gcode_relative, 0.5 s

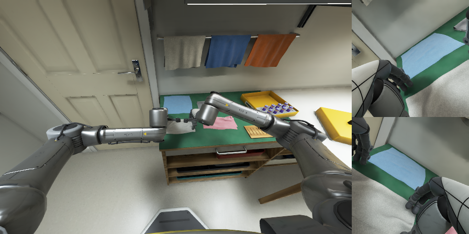R 605 -137 19, 9 6 -99, 100 -4 8, 43, tips 14 20 134, 25 80 135, 6 79 135, -11 74 131. L 628 27 23, 16 -3 -99, -99 -3 -16, 72, tips 12 -7 134, 25 -96 135, 7 -95 135, -12 -96 131. Base. Head -4 45. Camera 136 -6 564, 70 -4 -71, -6 -100 0

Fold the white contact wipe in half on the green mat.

T1 G91 G1 X0.0 Y0.0 Z0.0 A0.0 B0.0 C0.0 S76.6
T1 M100 (thumb) -3.4 -20.3 -1.2
T1 M100 (index) 0.0 14.1 0.0
T1 M100 (middle) 0.0 16.0 0.0
T1 M100 (ring) 0.0 21.3 0.1
T2 G91 G1 X-1.6 Y-0.5 Z0.2 A0.0 B0.0 C0.0 S77.1
T2 M100 (thumb) -0.2 1.0 0.2
